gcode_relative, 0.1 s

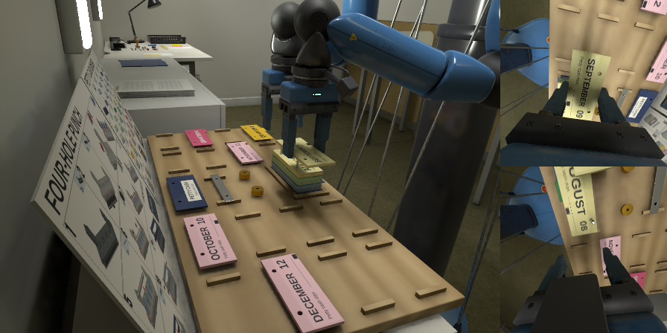R 311 -98 123, -1 1 -100, 100 -1 -1, 71. L 351 84 131, 1 1 -100, 100 0 1, 55. Base. Camera 667 635 372, -32 -85 -41, -94 34 3

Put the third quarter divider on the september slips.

T1 G91 G1 X-2.2 Y-21.0 Z-5.8
T2 G91 G1 X-7.5 Y-18.8 Z0.3 A0.0 B0.0 C0.0 S49.1
